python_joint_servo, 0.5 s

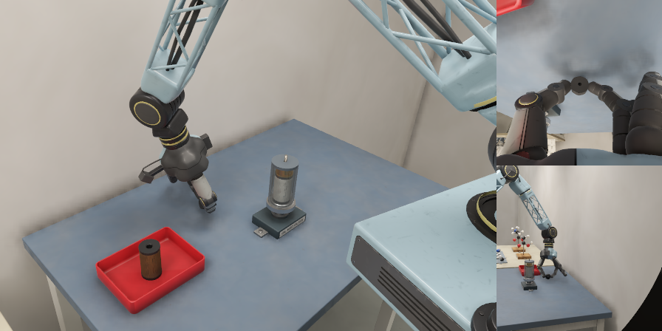R joints -51 46 -19 106 -4 41 39, 578 290 840, 0 -34 -94, 100 1 0, 29, tips 0 -27 176, 30 115 165, 0 26 178, -30 111 168. Torso joints 514. Camera -181 629 1453, 73 -43 -53, -48 -87 5
arm.servo_j([-0.887, 0.804, -0.324, 1.852, -0.074, 0.723, 0.686])
arm.gripper.move(0.029)
arm.move_thumb(0.000, -0.027, 0.176)
arm.move_index(0.030, 0.115, 0.165)
arm.move_middle(0.000, 0.026, 0.178)
arm.move_ring(-0.030, 0.111, 0.168)
torso.move(0.514)

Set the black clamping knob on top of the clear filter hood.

arm.servo_j([-0.589, 0.683, -0.132, 2.015, 0.336, 0.443, 0.176])
arm.gripper.move(0.014)
arm.move_thumb(0.000, -0.024, 0.175)
arm.move_index(0.030, 0.116, 0.163)
arm.move_middle(0.000, 0.021, 0.177)
